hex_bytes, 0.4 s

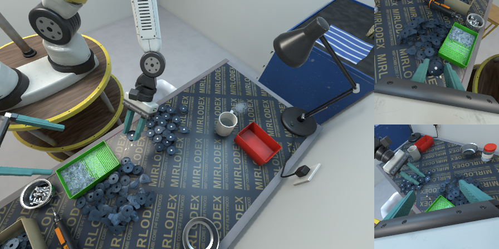R -333 436 164, 78 62 10, 6 8 -100, 110. L -176 562 275, -35 76 -55, -84 0 54, 39. Camera 708, 4 87 49, 100 -5 0

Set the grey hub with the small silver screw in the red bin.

8037FF8068018008000006413FB6149FE8375B6FF8
